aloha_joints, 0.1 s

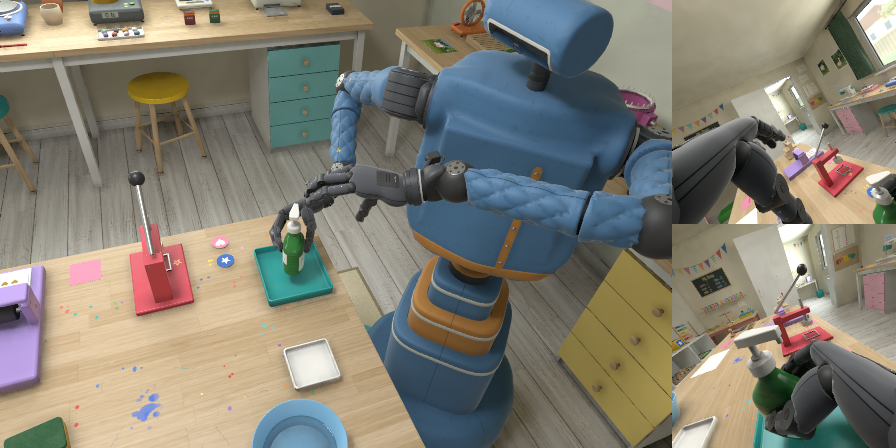R joints -59 39 16 141 -37 -42 152, 317 -410 105, 79 30 -54, 35 -94 0, 43, tips 16 11 124, 26 70 125, 6 71 125, -15 70 121. L joints 108 0 -97 102 -153 30 -91, 397 -271 352, 10 -60 -80, -39 71 -58, 96, tips 17 13 122, 29 -106 123, 6 -107 125, -18 -107 121. Torso joints 340. Camera 1054 -19 938, -69 -26 -67, -41 91 6
[1.881, 0.000, -1.695, 1.780, -2.665, 0.516, -1.584, 1.00, 0.017, 0.013, 0.122, 0.029, -0.106, 0.123, 0.006, -0.107, 0.125, -0.018, -0.107, 0.121, -1.027, 0.685, 0.274, 2.459, -0.644, -0.727, 2.658, 0.44, 0.016, 0.011, 0.124, 0.026, 0.070, 0.125, 0.006, 0.071, 0.125, -0.015, 0.070, 0.121, 0.340]

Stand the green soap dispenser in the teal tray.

[1.840, -0.002, -1.677, 1.769, -2.687, 0.512, -1.620, 1.00, 0.017, 0.013, 0.122, 0.029, -0.106, 0.123, 0.006, -0.107, 0.125, -0.018, -0.107, 0.121, -1.040, 0.643, 0.279, 2.458, -0.667, -0.676, 2.646, 0.29, 0.020, 0.046, 0.116, 0.024, 0.050, 0.119, 0.006, 0.059, 0.121, -0.015, 0.067, 0.120, 0.341]
